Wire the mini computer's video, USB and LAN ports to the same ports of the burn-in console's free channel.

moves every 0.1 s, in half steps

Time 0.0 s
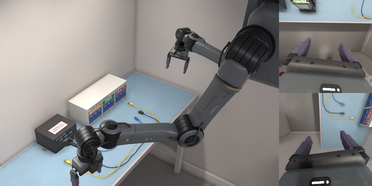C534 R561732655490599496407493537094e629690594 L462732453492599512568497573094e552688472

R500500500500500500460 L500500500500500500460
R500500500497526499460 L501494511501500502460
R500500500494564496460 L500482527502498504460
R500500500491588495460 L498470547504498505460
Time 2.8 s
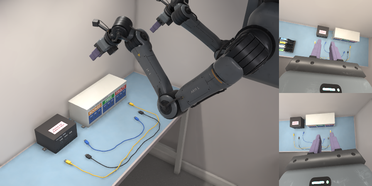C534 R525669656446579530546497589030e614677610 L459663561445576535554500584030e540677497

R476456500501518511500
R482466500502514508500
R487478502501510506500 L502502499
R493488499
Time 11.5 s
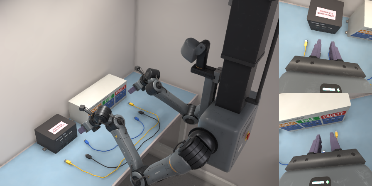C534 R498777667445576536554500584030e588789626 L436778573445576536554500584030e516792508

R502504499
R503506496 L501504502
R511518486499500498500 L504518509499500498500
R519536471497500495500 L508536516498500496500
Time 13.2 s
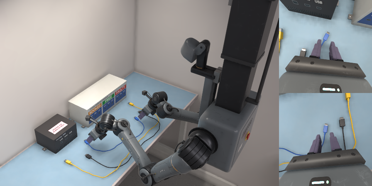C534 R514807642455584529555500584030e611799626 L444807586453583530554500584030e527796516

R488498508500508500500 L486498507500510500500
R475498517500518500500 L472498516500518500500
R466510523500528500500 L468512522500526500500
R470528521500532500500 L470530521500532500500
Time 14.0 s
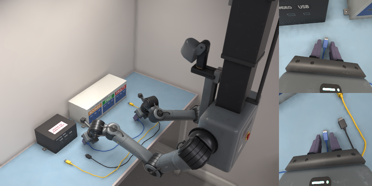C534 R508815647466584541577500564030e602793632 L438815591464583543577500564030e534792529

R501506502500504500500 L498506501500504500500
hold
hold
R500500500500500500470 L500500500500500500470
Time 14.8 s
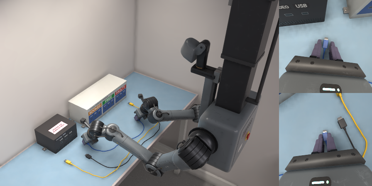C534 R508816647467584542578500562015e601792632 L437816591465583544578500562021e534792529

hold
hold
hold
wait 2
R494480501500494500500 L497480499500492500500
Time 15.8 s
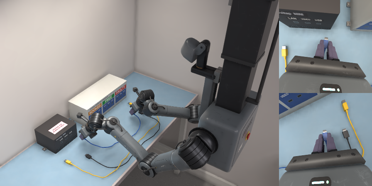C534 R498805650462585538571500571015e594791629 L431804588457583536564500577015e526790526

R413472526501480502500 L451492486500476500500
R414486528501480502500 L467508496500484500500
R416498529503482501500 L483510501500490500500
R428506526503484501500 L495506503
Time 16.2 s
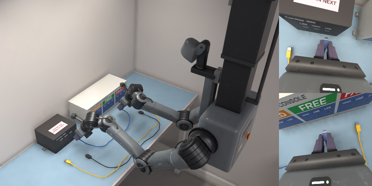C534 R479803656457585532559500580015e576787610 L425805587453583531555500584015e522786527

R442508519501486502500 L498502501
R464508513501492502500
R480508509500496500500
R492506506500498500500
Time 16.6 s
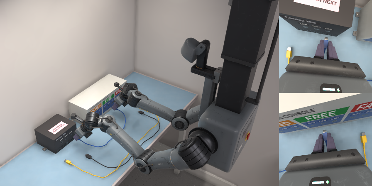C534 R472805659455585529554500584015e569782604 L425805587453583531555500584015e522786527

hold
hold
hold
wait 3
R485500511503500501500 L486500509501500502500e495494504
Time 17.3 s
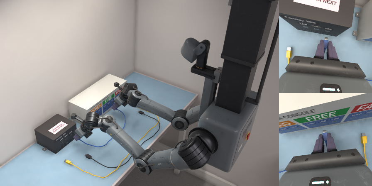C534 R472805659455585529554500584015e569782604 L425805587453583531555500584015e522786527

R474500519504500503500 L475500517502500504500e493484512
R475498517502500504500 L475498517e493482514
R481498511 L482496513503500501500e494486510
R480496514502500504500 L479496512504500503500
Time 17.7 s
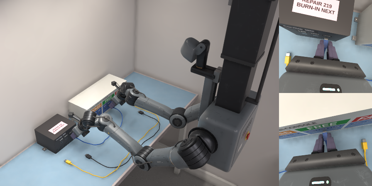C534 R467805662454583530555500584015e566778604 L420805590452582532555500584015e520783530

R471488518503500505500 L469490519503500505500
R458482529505500506500 L457482527503500507500
R448476536507500510500 L448476534507500510500
R454476533 L449476533
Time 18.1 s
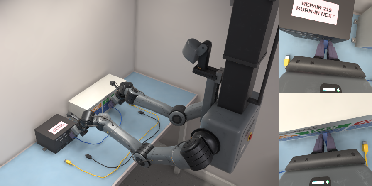C534 R465805663454583530555500584015e562772605 L418805591452582532554499584015e517777533

R454474533
hold
hold
R472482520505500506500 L471484518503500507500
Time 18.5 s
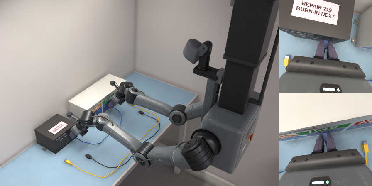C534 R465805663454584530555501584015e562772606 L418805591452582532554499584015e517777533

R487492511504500503500e518528496 L486492509500500504500
R496498502503500501500 L496498502499500503500
R502502499501500502500 L502502499501500502500
R503502496 L504502498500500500500
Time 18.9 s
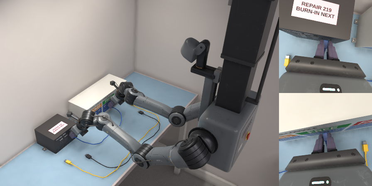C534 R465805663454584530555500584015e565776605 L418805591452582531554500584015e519781531

R504502498500498500500
hold
hold
R503502496499500498510 L504502498500500500510
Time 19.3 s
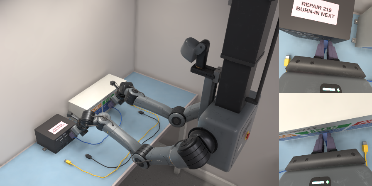C534 R465805663454583530554500584015e565777605 L418805591452582531554500584015e519781531

R503502496499500498508 L504502498499500498508
hold
R505502496500500500500
hold
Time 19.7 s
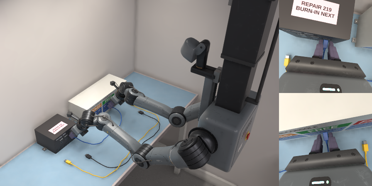C534 R465805663454584530554500584024e565777605 L418805591452582531554500584020e519781531

hold
R501490502 L501490497
R504474498 L505474496501500502500
R523468493 L515470486
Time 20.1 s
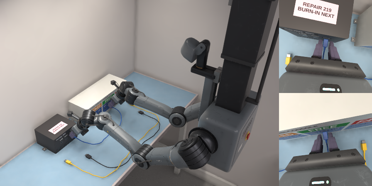C534 R466804663454583530554500584023e565777605 L419804591452582531554500584023e519781531

R552472488 L533474471
R580482486500502500511 L551484453499500498511
R600490486499502498500 L561492442498500496500
R610496489 L565498436
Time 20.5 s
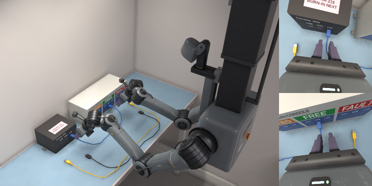C534 R482798660454583531555500583025e576787611 L429798581452582531554500584023e521789521

R610502494 L564502434498502496500
R611510496499502498500e605542558 L562508435e514544413
R612516498 L561516433498500496500
R604522499 L556524436
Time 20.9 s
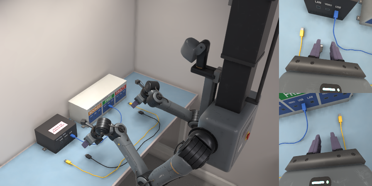C534 R503799659455583531556500583034e599796623 L441799569453583531555500584034e524799503

R585528502 L544528448
R559532503499502498500 L527530465497500499500
R530530503 L514528482
R512522501 L505520493499500498500
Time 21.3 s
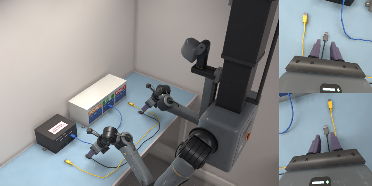C534 R520806659455584531557500582034e611802622 L450806559454584530555500584034e530804495

R503510501499500498500
hold
hold
hold
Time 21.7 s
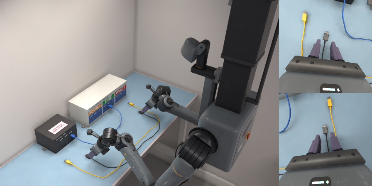C534 R520807659456584531557500582034e612802621 L450807558455584530555500584034e531804495

hold
R485510510 L483508510500502500500
R470520521 L468520522500504500500
R468530522 L467530524500506500500
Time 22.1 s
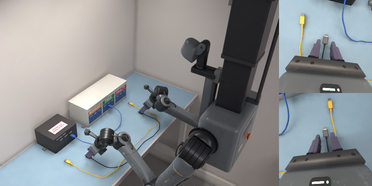C534 R516810662456584530557500582034e607803616 L446810561456584531557500582034e532804501

R478536515 L477536517500506500500
R492534506500502500500 L492532506500504500500
R500522500 L500522500
R502510499 L500510500
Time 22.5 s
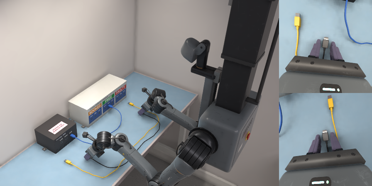C534 R515816663456585531557500582034e602804607 L444816563457584532559500581034e538803509

hold
hold
R499500503500500500466 L500500500500500500466
R500500500
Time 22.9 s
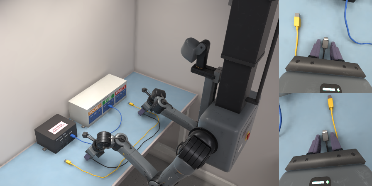C534 R514816663456585531557500582034e602804606 L444816563457584532559500581034e538803509

hold
hold
hold
hold
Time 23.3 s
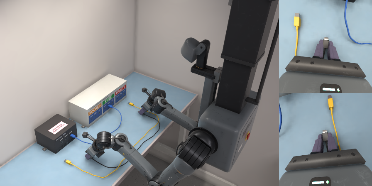C534 R514816663456585531557500582019e602804606 L444816563457584532559500581019e538803509

hold
hold
R493478499 L495480503
R485456496 L485460510500498500500
R463444491500498500500 L461452525
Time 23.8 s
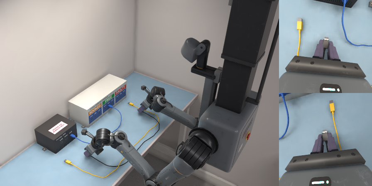C534 R512810662456584531557500582019e602802612 L442811564456584531558500581019e534802508

R439442485 L442456541500496500500
R421452478 L430466549
R412466473500498500500 L426480549501496502500
R408480469 L436492542
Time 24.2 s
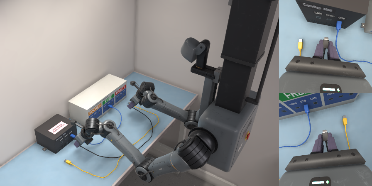C534 R494801658456585530556499583019e589793618 L426804575456584530556499583019e523792520

R406488470499498503500 L452500534500498500500
R406498474499498503500 L468504522500498500500e485476520
R407508478 L479504512
R422518482 L491504504
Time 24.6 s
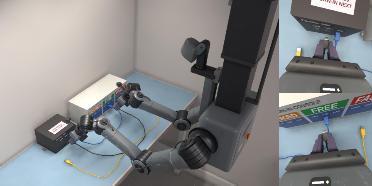C534 R476800653456585529555500583019e572784606 L420805579455584530555500584019e519785526

R441522488503498501500
R465522497
R485518501
R495512503498500501500
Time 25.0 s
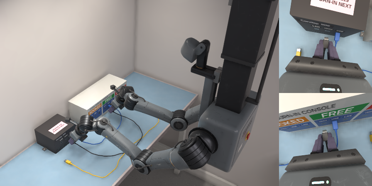C534 R467805651455584530554500584019e566780600 L420805579455584530555499584019e519785526

R498504501
hold
hold
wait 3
R487500511503500501500 L485500510501498502500
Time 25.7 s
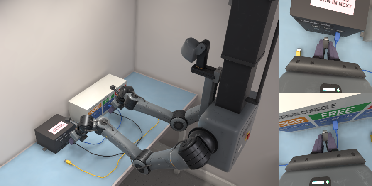C534 R467805651455584529554500584019e566780600 L420805579455584530555499584019e519785526

R475502521504500503500 L473502517502498504500
R474498519502500504500e489486505 L475500517502500504500
R482498513 L481498511
R482494513502500504500 L482494513502500504500
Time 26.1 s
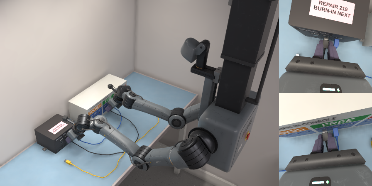C534 R462805655454583530554500584019e564776601 L415805582454583530554500584019e517781529

R471486518503500505500 L469486519503500505500
R458480529505500506500 L457480527503500507500
R450474535507500510500 L449474533505500511500
R456474532 L453474531
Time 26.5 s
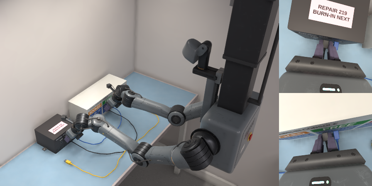C534 R460805656454583530555500584019e560770602 L413805584454583530554499584019e514775532

hold
R455474531
hold
R457476530 L456476528
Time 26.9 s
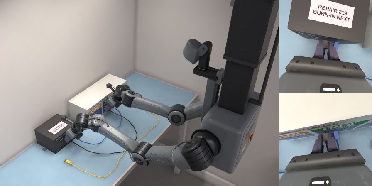C534 R460805656454584530555500584019e560769603 L413805584454584530554500584019e513775532

R472484520506500508500 L469482519504500509500
R486492509504500505500 L485492510503500505500
R496498502501500502500 L495496503502500504500
R502502499 L502502499501500502500
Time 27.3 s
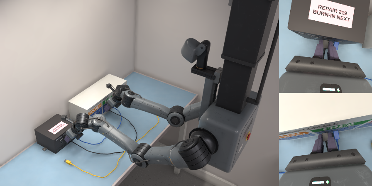C534 R460805656454584530555500584019e561773601 L413805584454584530554500584019e515779531

R504502498500500500500 L502502499
L503502501500502500500
R504502498500500500500
hold
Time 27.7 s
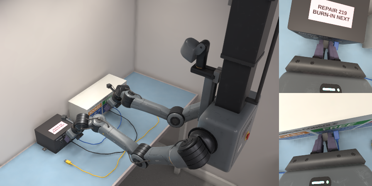C534 R460805656454583530554500584019e562774601 L413805584454583530554500584019e516779530

L504502498
R505502496499500498510 L504502498500500500510
R505502496499500498508 L504502498500500500508
hold
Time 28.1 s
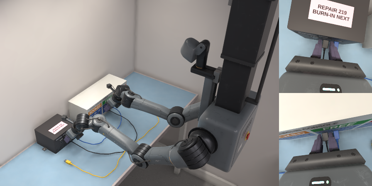C534 R460805656454583530555500584023e562774601 L413805584453583530554500584026e516780530

hold
R502498499 L502498499
R502482499 L501482497
R511470499501500502500e509508509 L507468492
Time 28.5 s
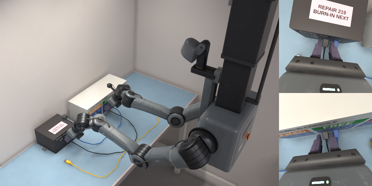C534 R461803655454583530554500584027e562774601 L414803583453583530554500584027e516780530

R533468504e523526516 L518468472500498500500
R561478513500502500503 L530478448
R579486526 L535490425500498500503
R586492541500502500500 L531496412500496500500
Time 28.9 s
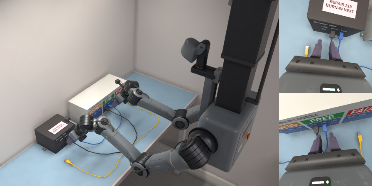C534 R475798659453583531555500583030e570782606 L421799570453583529553500585027e517786522

R588498553 L524506406
R586504559499502498500 L520514408499496498500
R585510561499504498500 L517524419
R580516561 L512530437500498500500
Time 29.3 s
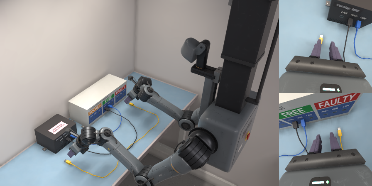C534 R494800672454583532557500582030e581790613 L425802551452583528551500586030e521795510

R568524554500502500500 L506530462500498500500
R554530543 L503526483
R530530526 L499514494
R512526512500502500500
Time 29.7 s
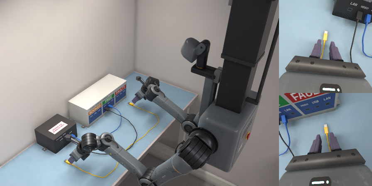C534 R504806680454583532558500582030e586794611 L426807548452583528550500586030e526798510

R504514505
hold
R501500502
hold
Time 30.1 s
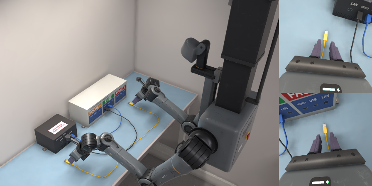C534 R505807680455583532558500581030e586795610 L426807548452583528550500586030e526798510

hold
hold
R484510512e488494494 L483510510e500494513
R469520524e472484487 L467520520
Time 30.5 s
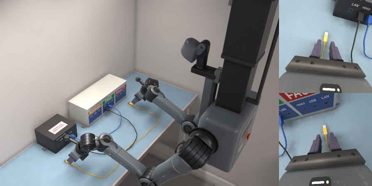C534 R502809682455583532558500581030e585794609 L423809549452583528550500587030e526798511

R468530522 L467530520
R476536514 L477536513
R489532505 L492532506
R500520500 L501522502500502500500
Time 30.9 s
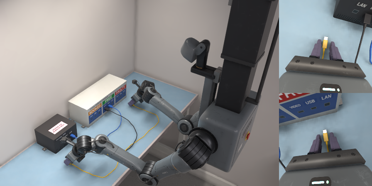C534 R498815685455583532558500581030e580791606 L419815552452583528550500586030e526795517

R500508500
R498502501
hold
R500500500500500500470 L500500500500500500470
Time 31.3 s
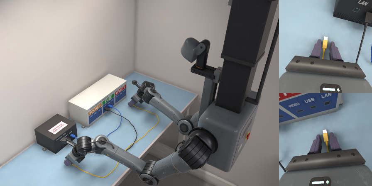C534 R498816685455583532558500581030e580792605 L419816552452583528551500586030e527795518

hold
hold
hold
hold
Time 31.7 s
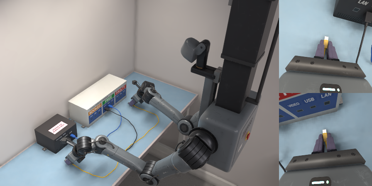C534 R498816685455583532558500581014e580792605 L419816552452583528551500586014e527795518

hold
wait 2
R498476496 L499482503
R493450490500498500500 L499462507
R475434474500496500500 L497446521500502500500
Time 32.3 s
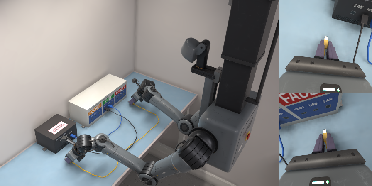C534 R498812684454583532558500581014e580791607 L419813552452583528551500586014e525794517

R457434456 L496442537500504500500
R440452440500498500500 L494454556500504500500
R431478431500496500500 L493474568
R437504442500496500500e473484475 L493496563500504500500
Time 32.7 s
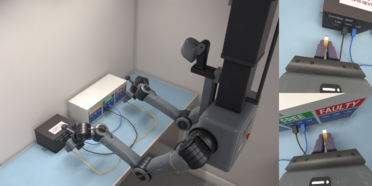C534 R485800671454583531556500583014e575786609 L418802564453583529553500585014e519789520

R450520460 L490510549
R471526481500498500500 L492516530
R484520494 L493514514
R494512501
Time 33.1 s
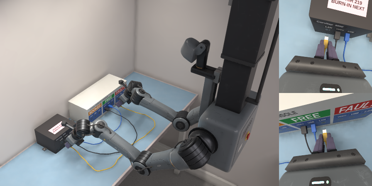C534 R478805666453583530554500584014e571784604 L416805571454583530554500584014e519786525

L501502502
R500500500
hold
hold
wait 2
